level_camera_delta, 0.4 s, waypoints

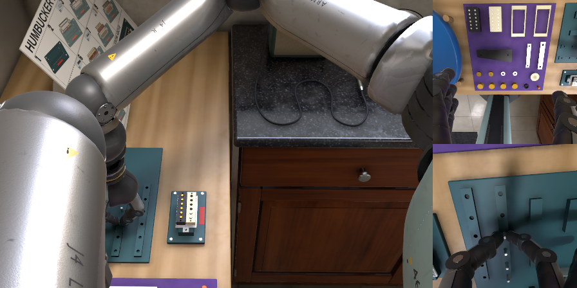R -191 746 468, -5 100 1, -100 -5 1, 1, tips 0 -11 145, 23 102 130, 0 8 148, -23 99 132. L -155 513 193, 0 100 0, 10 0 100, 126, tips 0 76 145, 23 -74 147, 0 -74 147, -23 -74 147. Base. Camera 769, 0 75 66, 100 0 0

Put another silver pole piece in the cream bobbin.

R507479500500500500499t500507497i500490508m500490495r500492506 L500500500 B500500500
